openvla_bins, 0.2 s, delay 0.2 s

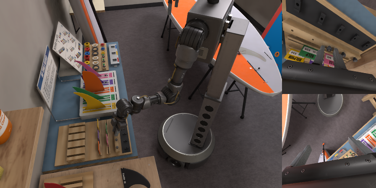R 208 -553 1335, 1 69 73, -46 65 -60, 110. L -155 230 1245, -30 76 58, 45 65 -62, 26. Base. Camera 1105, -1 -68 -73

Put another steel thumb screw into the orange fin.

128 128 128 128 128 128 255 128 128 128 128 128 128 0 128 128 128
